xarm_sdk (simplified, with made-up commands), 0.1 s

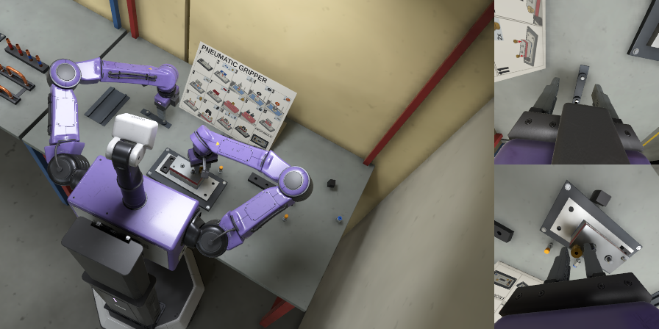R 338 -78 117, 0 0 -100, -66 75 0, 29. L 519 160 84, 0 0 -100, -100 10 0, 65. Base. Camera -320 -342 1547, 46 8 -88, 40 -91 13
right.set_servo_cartesian([337.9, -78.4, 116.6, -180.0, -0.1, -138.9])
right.set_gripper_position(259)
left.set_servo_cartesian([519.5, 160.1, 83.9, -180.0, 0.2, -95.6])
left.set_gripper_position(586)
base.move(0.0, 0.0, 0.0)

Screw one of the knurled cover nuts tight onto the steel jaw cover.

right.set_servo_cartesian([338.0, -78.4, 117.0, -179.9, -0.1, -138.9])
left.set_servo_cartesian([519.6, 160.1, 83.8, -180.0, 0.2, -95.6])
